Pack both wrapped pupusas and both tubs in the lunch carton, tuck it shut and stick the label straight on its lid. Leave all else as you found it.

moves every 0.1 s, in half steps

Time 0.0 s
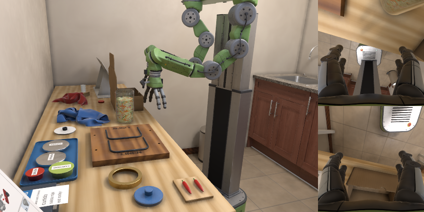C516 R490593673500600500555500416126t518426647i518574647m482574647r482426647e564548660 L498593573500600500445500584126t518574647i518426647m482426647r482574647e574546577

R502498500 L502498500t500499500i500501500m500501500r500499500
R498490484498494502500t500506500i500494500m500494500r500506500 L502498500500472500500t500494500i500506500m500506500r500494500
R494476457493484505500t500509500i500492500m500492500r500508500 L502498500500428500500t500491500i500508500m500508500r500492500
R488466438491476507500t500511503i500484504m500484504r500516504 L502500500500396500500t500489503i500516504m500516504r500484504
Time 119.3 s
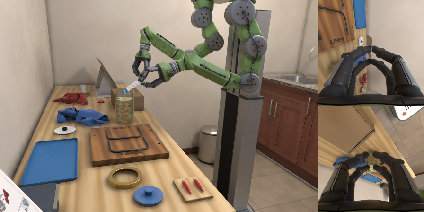C516 R475561619486594468591500459008t518488647i518511647m482512647r482488646e553535641 L483554533410536474466407490000t518507646i518496646m482495645r482506645e613556547

B495432498
B496433499
B496434499
B496435499
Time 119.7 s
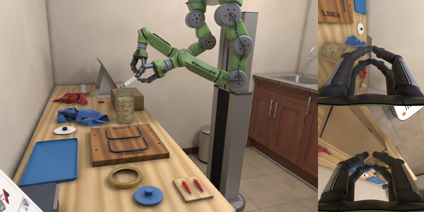C516 R469561646486594468591500459008t518488647i518511647m482512647r482488646e548535668 L477554561410536474466407490000t518507646i518496646m482495645r482506645e607556575

B495438498
B495440498
B496443498
B497445499
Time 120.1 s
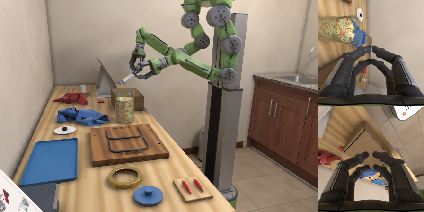C516 R464561672486594468591500459008t518488647i518511647m482512647r482488646e543535694 L471554586410536475466407490000t518507646i518496646m482495645r482506645e602556600

B497448499
B496451499
B496454499
B497457499
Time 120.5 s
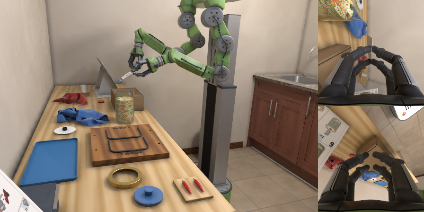C516 R460561692486594468591500458008t518488647i518511647m482512647r482488646e539535714 L467554606410536475465407491000t518507646i518496646m482495645r482506645e597556620

B498461499
B498465499
B498469499
B498472500
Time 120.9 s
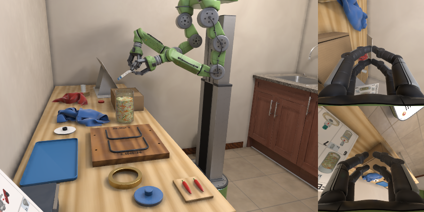C516 R457561706485594468591500458008t518488647i518511647m482512647r482488646e536535729 L464554621410536475465407491000t518507646i518496646m482495645r482506645e594556635

B498476500
B499480500
B499484499
B499488499
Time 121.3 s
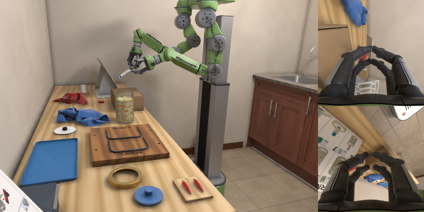C516 R455561714485594468591500458008t518488647i518511647m482512647r482488646e534535738 L462554629410536475465407491000t518507646i518496646m482495645r482506645e592556643

B499493500
hold
hold
hold
